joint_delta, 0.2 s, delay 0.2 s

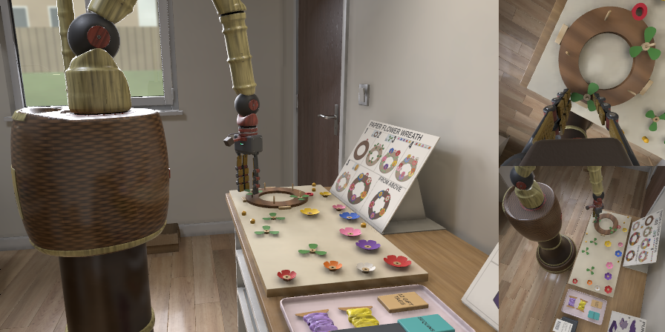R joints -7 32 44 95 -1 9 -11, 488 56 65, 0 0 -100, 32 -95 0, 48. Torso joints 406. Base. Camera -34 -1180 445, 38 90 -22, 92 -39 -2

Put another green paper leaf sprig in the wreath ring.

R501517503487497493503512 B500500500
